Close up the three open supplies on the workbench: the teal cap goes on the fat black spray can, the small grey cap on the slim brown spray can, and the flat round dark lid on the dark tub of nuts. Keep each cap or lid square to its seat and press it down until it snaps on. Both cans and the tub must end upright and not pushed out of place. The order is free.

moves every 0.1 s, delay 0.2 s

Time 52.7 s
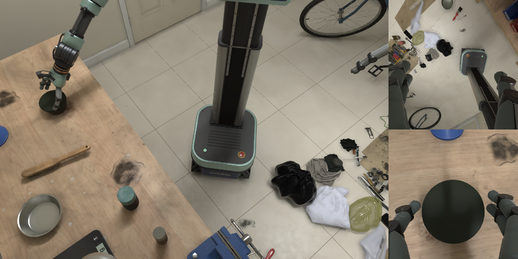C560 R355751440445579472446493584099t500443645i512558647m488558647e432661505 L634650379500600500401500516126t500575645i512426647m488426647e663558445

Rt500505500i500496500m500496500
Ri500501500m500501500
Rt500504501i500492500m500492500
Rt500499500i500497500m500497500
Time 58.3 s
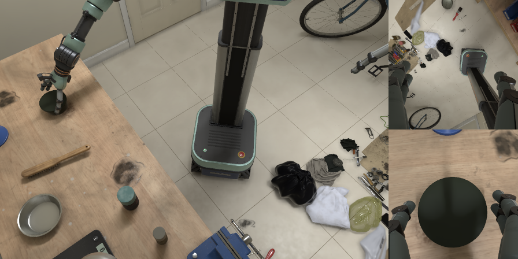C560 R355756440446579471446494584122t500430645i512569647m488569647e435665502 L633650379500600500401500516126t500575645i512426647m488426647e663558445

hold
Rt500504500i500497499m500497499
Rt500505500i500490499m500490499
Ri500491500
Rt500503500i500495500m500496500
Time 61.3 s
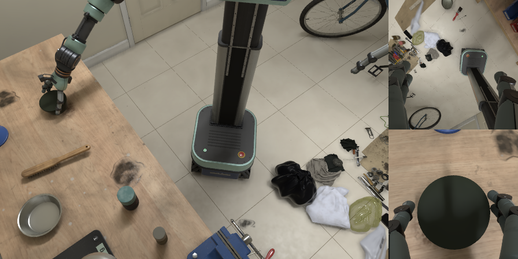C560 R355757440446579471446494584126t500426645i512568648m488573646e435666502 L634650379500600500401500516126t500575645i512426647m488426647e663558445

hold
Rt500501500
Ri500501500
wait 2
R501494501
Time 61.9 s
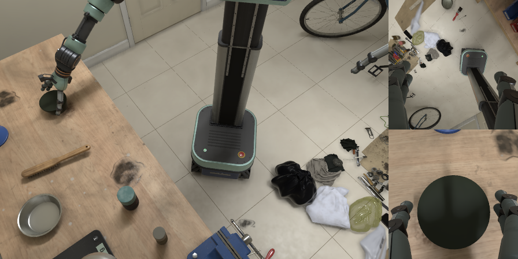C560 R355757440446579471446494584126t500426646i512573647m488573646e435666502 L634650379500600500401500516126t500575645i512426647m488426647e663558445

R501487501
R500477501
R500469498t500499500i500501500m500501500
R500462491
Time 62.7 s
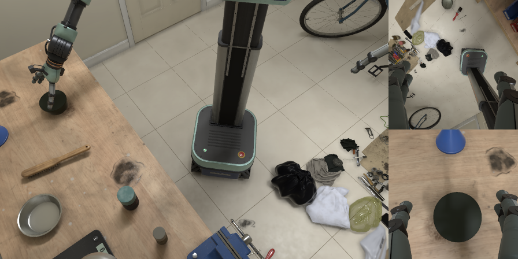C560 R353736434446579471446494584126t500425645i512574647m488574646e425647504 L634650379500600500401500516126t500575645i512426647m488426647e663558445

R499489489
R500494496
hold
R501498502
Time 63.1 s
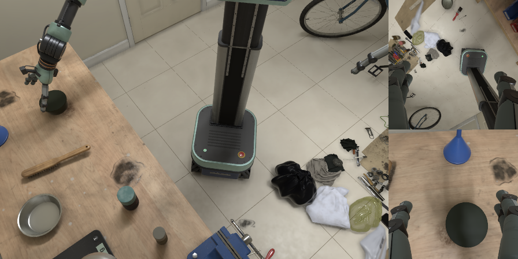C560 R353732428446579471446494584126t500425645i512574647m488574646e425647502 L634650379500600500401500516126t500575645i512426647m488426647e663558445

hold
hold
hold
hold
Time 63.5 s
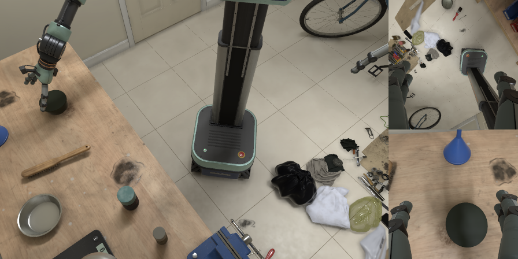C560 R353732428446579471446494584126t500425645i512574647m488574646e425646502 L634650379500600500401500516126t500575645i512426647m488426647e663558445

hold
hold
hold
hold
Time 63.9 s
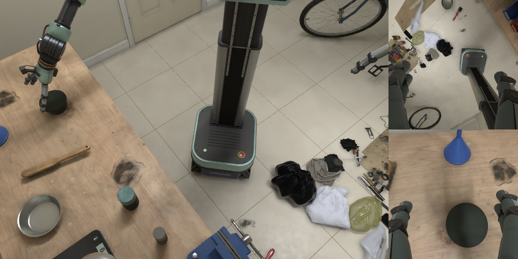C560 R353732428446579471446494584126t500425645i512574647m488574646e425646502 L634650379500600500401500516126t500575645i512426647m488426647e663558445

hold
hold
hold
hold
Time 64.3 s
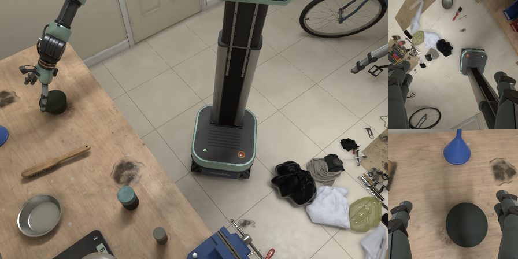C560 R353732428446579471446494584126t500425645i512574647m488574646e425646502 L634650379500600500401500516126t500575645i512426647m488426647e663558445

done
